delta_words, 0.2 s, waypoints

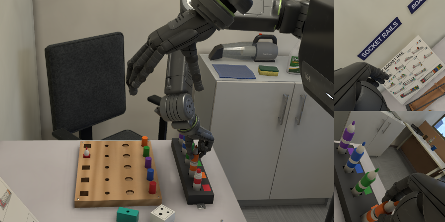R 126 616 1004, 0 100 0, 79 0 62, 14, tips 13 26 104, 20 54 105, 5 53 105, -8 33 51, -18 33 46. L 17 234 576, 0 100 0, 99 0 13, 81, tips 13 10 103, 18 -89 104, 3 -90 105, -11 -90 102, -24 -88 86. Base. Camera 720, 3 43 90, 100 -7 0

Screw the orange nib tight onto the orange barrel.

R right 0 cw 35 close 14t502511497i499495498m500496498r500500498l500501498 L up 1 away 1 B500500500
